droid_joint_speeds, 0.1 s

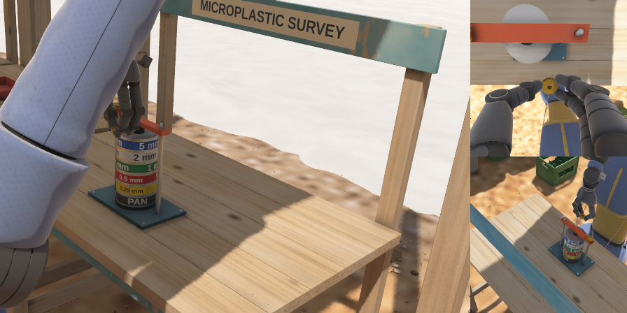R joints 151 7 -121 113 -45 47 -64, 572 109 247, 0 0 -100, -13 -99 0, 21, tips 0 -23 176, 15 20 178, -15 21 178. Torso joints 467. Base. Camera -196 -837 652, 74 58 -36, 64 -76 9

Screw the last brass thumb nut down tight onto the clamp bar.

[0.00, 0.05, 0.02, -0.14, -0.26, 0.13, -1.33, 0.96, 0.000, 0.000, 0.000, 0.000, 0.000, 0.000, 0.000, 0.000, 0.000, -0.007, 0.000, 0.000, 0.00]
